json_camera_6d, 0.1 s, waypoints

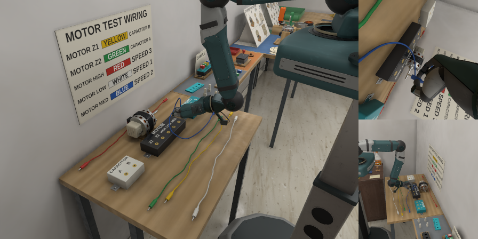R 0 -38 1036, -46 -9 89, -87 27 -42, 0, tips 18 36 106, 19 56 108, 6 45 63. Camera 1492, 0 -83 -56
{"arm": {"position": [0.000, -0.038, 1.036], "rotation": [0.206, 0.958, 0.201, -0.866, 0.274, -0.418], "gripper": 0.000, "thumb": [0.018, 0.036, 0.106], "index": [0.019, 0.056, 0.108], "middle": [0.006, 0.045, 0.063]}}

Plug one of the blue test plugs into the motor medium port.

{"arm": {"position": [-0.003, -0.039, 1.051], "rotation": [0.212, 0.946, 0.247, -0.869, 0.298, -0.395], "gripper": 0.000, "thumb": [0.020, 0.048, 0.100], "index": [0.021, 0.044, 0.101], "middle": [0.006, 0.045, 0.063]}}
